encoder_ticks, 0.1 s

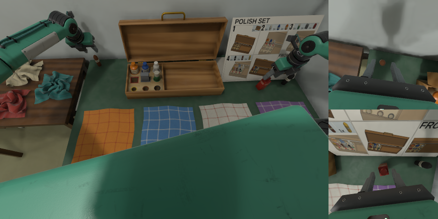R joints 51 98 -73 102 89 -58 7, 429 -643 877, 17 0 -98, -2 -100 0, 50. L joints 80 27 -89 64 72 -60 28, 824 195 894, 41 -9 -91, -20 -98 0, 45. Torso joints 637. Base. Head -15 62. Camera 117 -19 1408, 45 -12 -88, -26 -97 0
2629,3162,1219,3207,3064,1390,2123,50,2961,2360,1032,2771,2872,1362,2371,45,637,0,0,2048,1877,2754

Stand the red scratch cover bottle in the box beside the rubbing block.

2616,3153,1205,3197,3064,1421,2090,47,2961,2360,1032,2771,2872,1362,2371,45,637,0,0,2048,1877,2754
